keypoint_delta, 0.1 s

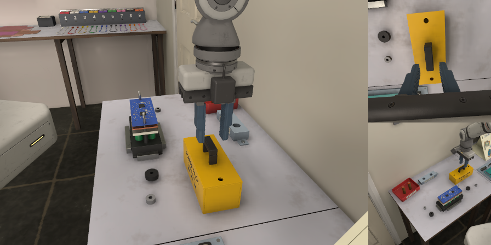R 47 242 397, -1 100 0, 98 1 21, 32. Base. Camera 1182, 0 49 87, 100 1 0

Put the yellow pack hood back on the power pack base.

R500523499 B500500500
